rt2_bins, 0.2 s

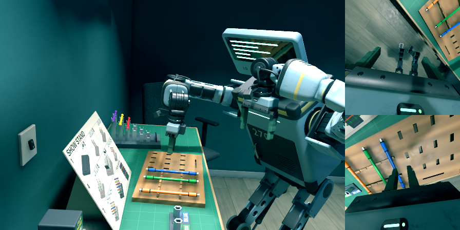R 522 -157 118, 6 -5 -100, -68 -73 0, 24. L 398 169 289, 0 0 -100, 0 -100 0, 110. Base. Camera 1175 856 601, -52 -81 -27, -85 52 6

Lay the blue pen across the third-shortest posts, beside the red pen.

0 133 149 110 126 126 150 198 128 128 128 128 128 128 0 128 128 128
